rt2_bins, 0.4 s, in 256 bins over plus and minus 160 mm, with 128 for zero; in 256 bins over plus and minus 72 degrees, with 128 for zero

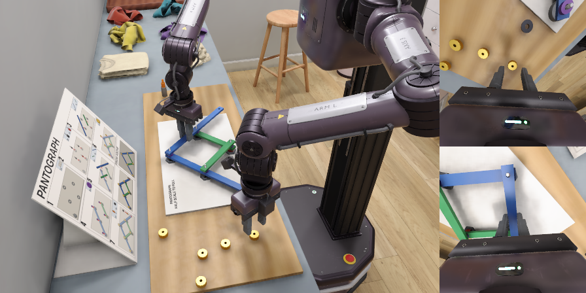R 505 2 843, 0 0 -100, 71 -70 0, 18. L 381 386 842, 0 0 -100, -88 -48 0, 37. Base. Camera 540 924 1541, -12 -77 -63, -98 18 -3

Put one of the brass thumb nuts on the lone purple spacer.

0 128 128 128 128 128 128 255 128 128 105 128 128 135 170 128 128 128
